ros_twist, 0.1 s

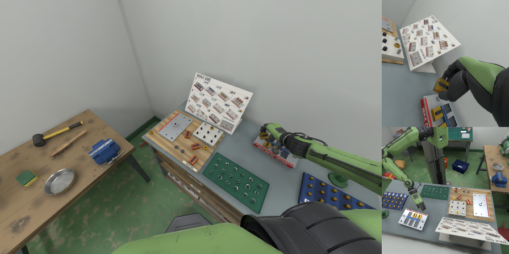R 472 -478 157, 33 -15 -93, 94 0 34, 29, tips 14 24 124, 23 67 125, 6 68 125, -10 43 55. Base. Camera 126 -13 722, 63 -10 -77, -15 -99 0

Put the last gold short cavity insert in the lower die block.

twist: {linear: {x: -0.018, y: -0.044, z: -0.026}, angular: {x: 0.17, y: -0.11, z: -0.72}}
gripper: {position: 0.014}
thumb: {thumb_x: 0.000, thumb_y: 0.000, thumb_z: 0.000}
index: {index_x: 0.000, index_y: 0.000, index_z: 0.000}
middle: {middle_x: 0.000, middle_y: 0.000, middle_z: 0.000}
ring: {ring_x: 0.000, ring_y: 0.000, ring_z: 0.000}
cmd_vel: {linear: {x: 0.000, y: 0.000}, angular: {z: 0.00}}
